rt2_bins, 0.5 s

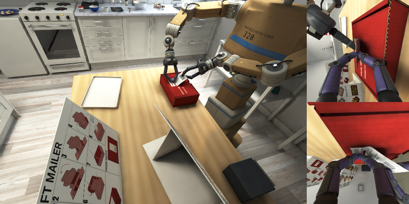R 530 -181 929, 22 61 -76, -94 33 -1, 0, tips 0 -7 144, 0 6 146. L 456 -157 955, 78 -38 -49, -48 13 -87, 0, tips 0 4 146, 0 -8 146. Base. Camera 1051 377 1465, -41 -58 -70, -85 52 6

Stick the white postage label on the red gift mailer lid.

0 128 128 127 128 128 128 254 128 137 124 128 115 121 128 128 128 128 128 128 255 128 128 128 128 128 128 128 128 128
